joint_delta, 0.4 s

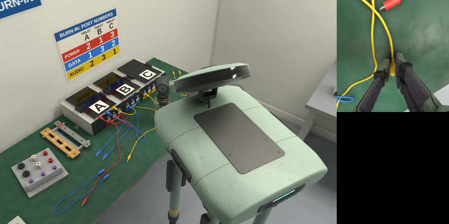R joints 72 98 -79 131 103 -93 -100, 576 -35 28, 0 0 -100, -34 -94 0, 10. Torso joints 594. Base. Camera -450 467 1125, 66 -34 -67, -45 -89 1

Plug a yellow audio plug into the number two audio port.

R491559525430557500711490 B500500500
